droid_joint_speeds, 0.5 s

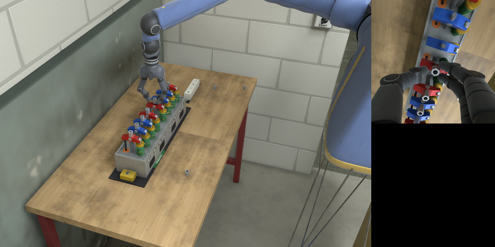R joints 95 24 -113 74 -70 10 -56, 917 -177 208, -1 1 -100, -96 -28 0, 22, tips 0 -23 177, 15 22 178, -15 22 178. Torso joints 922. Base. Camera 251 1156 1162, 29 -75 -60, -93 -36 0

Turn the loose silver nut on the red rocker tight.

[0.02, 0.16, 0.02, 0.27, 0.00, -0.09, 0.09, 0.85, 0.000, 0.000, 0.000, 0.000, 0.000, 0.000, 0.000, 0.000, 0.000, 0.000, 0.000, 0.000, 0.000]
